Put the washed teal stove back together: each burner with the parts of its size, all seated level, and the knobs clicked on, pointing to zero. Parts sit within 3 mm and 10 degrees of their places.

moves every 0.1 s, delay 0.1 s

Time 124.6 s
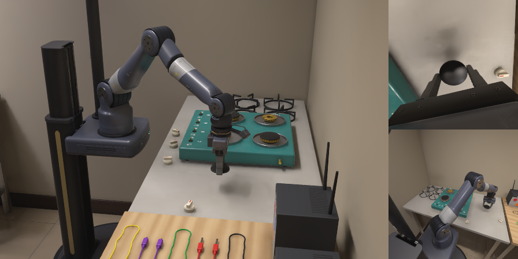C523 R523685602499600501485500401065e469583650

R545490522
R544490522
R545490523
R546490523
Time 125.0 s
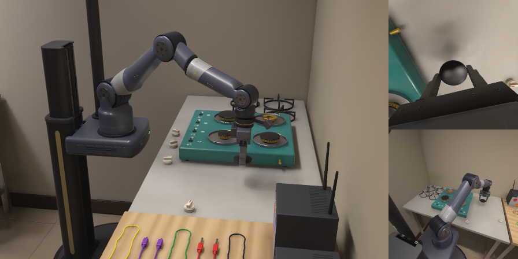C523 R544681612499600501485500401065e479590655

R545490523
R542490521
R533492517
R523494512
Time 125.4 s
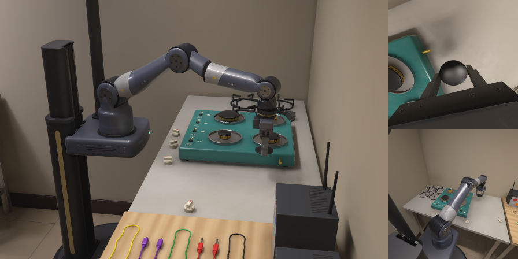C523 R564677621499600501485500401065e490602659

R511496505
hold
R499498500
hold
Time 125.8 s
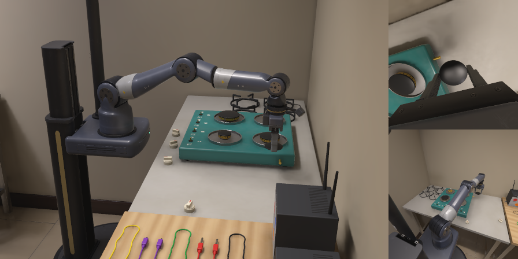C523 R570675624499600501485501401065e494609660

hold
hold
R498499500
R497499500
hold
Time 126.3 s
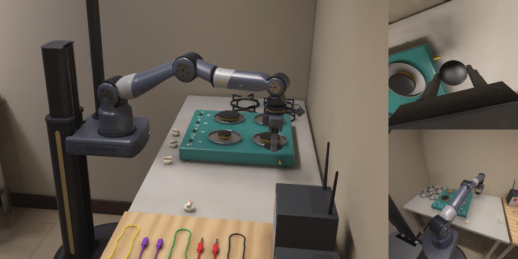C523 R570675624499600501485501401065e494609660

hold
hold
B500502500
B500509500
B500519500
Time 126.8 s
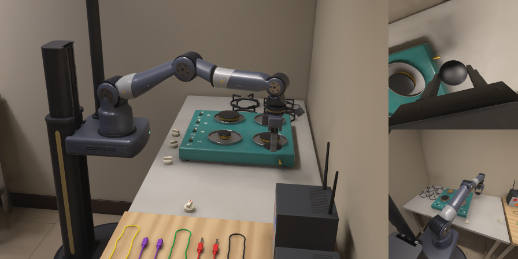C523 R570675624499600501485501401065e494608660

B500530500
B500538500
B500547499
B500553499
